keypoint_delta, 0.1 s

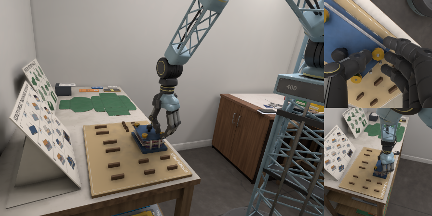R 38 377 794, 0 100 0, 85 0 -52, 22, tips 0 -23 176, 30 17 177, 0 23 178, -30 18 177. Camera 472, 3 32 95, 100 -9 0

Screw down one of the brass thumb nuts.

R501493501492500495506500503t500499500i500502500m500502500r500502500
